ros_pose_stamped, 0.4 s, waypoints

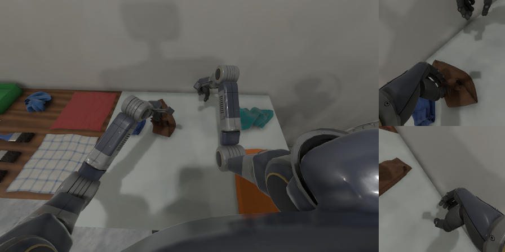R 584 -243 902, 1 0 -100, 99 13 1, 36, tips 15 21 124, 21 72 125, 4 73 125, -13 73 122, -28 75 109. L 530 2 875, 0 0 -100, -93 36 0, 3, tips 15 -40 123, 22 -58 125, 4 -58 125, -13 -54 122, -28 -56 109. Base. Head -17 57. Camera 101 -21 1430, 52 -16 -84, -29 -96 0
right_pose: {position: {x: 0.5841, y: -0.2434, z: 0.9021}, orientation: {x: 0.658, y: 0.753, z: 0.006, w: 0.003}}
right_gripper: {position: 0.0363}
right_thumb: {thumb_x: 0.0153, thumb_y: 0.0211, thumb_z: 0.1244}
right_index: {index_x: 0.0209, index_y: 0.0724, index_z: 0.1254}
right_middle: {middle_x: 0.0039, middle_y: 0.0726, middle_z: 0.1253}
right_ring: {ring_x: -0.0126, ring_y: 0.0732, ring_z: 0.1216}
right_little: {little_x: -0.0280, little_y: 0.0745, little_z: 0.1087}
left_pose: {position: {x: 0.5302, y: 0.0017, z: 0.8746}, orientation: {x: 0.567, y: -0.824, z: -0.001, w: 0.001}}
left_gripper: {position: 0.0033}
left_thumb: {thumb_x: 0.0147, thumb_y: -0.0400, thumb_z: 0.1226}
left_index: {index_x: 0.0215, index_y: -0.0584, index_z: 0.1249}
left_middle: {middle_x: 0.0037, middle_y: -0.0582, middle_z: 0.1250}
left_ring: {ring_x: -0.0127, ring_y: -0.0544, ring_z: 0.1217}
left_little: {little_x: -0.0278, little_y: -0.0563, little_z: 0.1092}
base: {forward: 0.0000, left: 0.0000, turn_left: 0.000}
head: {pan: -0.298, tilt: 0.994}

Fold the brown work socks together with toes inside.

right_pose: {position: {x: 0.5842, y: -0.2433, z: 0.9026}, orientation: {x: 0.658, y: 0.753, z: 0.006, w: 0.004}}
right_gripper: {position: 0.0362}
right_thumb: {thumb_x: 0.0151, thumb_y: 0.0218, thumb_z: 0.1247}
right_index: {index_x: 0.0209, index_y: 0.0725, index_z: 0.1254}
right_middle: {middle_x: 0.0039, middle_y: 0.0731, middle_z: 0.1253}
right_little: {little_x: -0.0279, little_y: 0.0746, little_z: 0.1087}
left_pose: {position: {x: 0.5534, y: -0.0107, z: 0.8553}, orientation: {x: 0.597, y: -0.802, z: 0.000, w: 0.001}}
left_gripper: {position: 0.0000}
left_thumb: {thumb_x: 0.0169, thumb_y: -0.0519, thumb_z: 0.1183}
left_index: {index_x: 0.0205, index_y: -0.0503, index_z: 0.1219}
left_middle: {middle_x: 0.0039, middle_y: -0.0544, middle_z: 0.1235}
left_ring: {ring_x: -0.0126, ring_y: -0.0543, ring_z: 0.1216}
left_little: {little_x: -0.0278, little_y: -0.0553, little_z: 0.1092}
base: {forward: 0.0001, left: 0.0002, turn_left: 0.000}
